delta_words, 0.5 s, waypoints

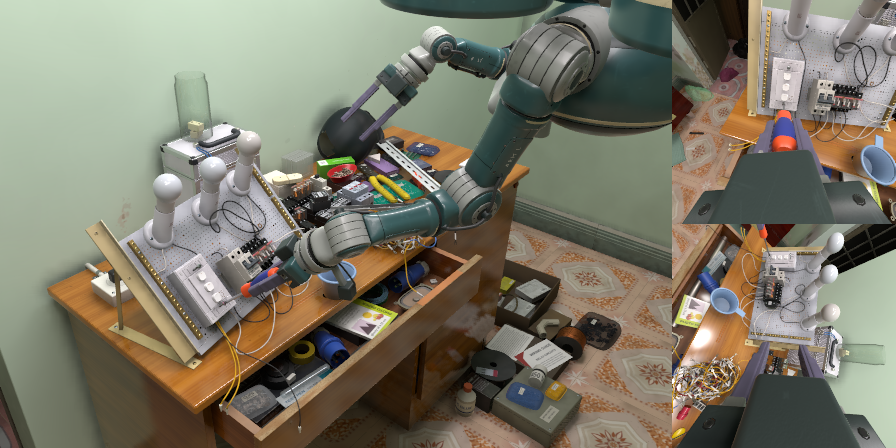R 42 478 1196, -70 69 -15, -69 -63 35, 42. L -129 635 867, -64 66 38, 37 -17 91, 25. Camera 909, 0 51 86, 100 0 0

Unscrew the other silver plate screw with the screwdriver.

R away 1 L left 1 down 2 tipaway 25 ccw 25 tipright 15 close 25
